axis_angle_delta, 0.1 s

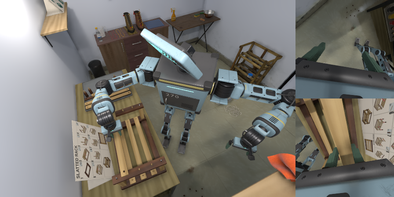R 491 -299 293, 0 -1 -100, 66 -75 1, 38. L 261 435 135, 0 0 -100, 0 -100 0, 110. Base. Camera 728 93 1084, -56 -31 -77, -38 92 -9

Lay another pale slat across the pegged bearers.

right position: 0.3 0.3 -2.8; rotation: 0.60 0.37 0.71 0.7; gripper: 0.0
left position: 0.0 0.0 0.0
base: 0.0 0.0 0.0
